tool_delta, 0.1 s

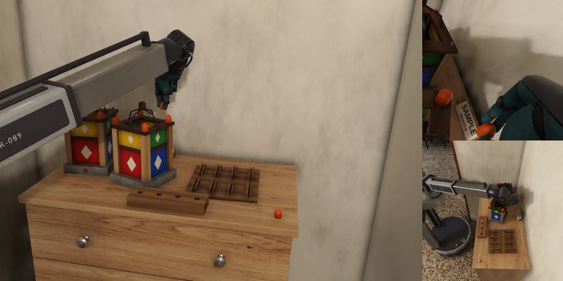R -147 314 1264, 1 100 0, -43 1 90, 12, tips 15 33 121, 24 61 123, 6 60 123, -8 29 64, -17 31 57. Base. Camera 1492, 1 33 95, 100 -3 0

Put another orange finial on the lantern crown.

R536539491499500492488t501506498i499496499m500497498r499500499l501500502
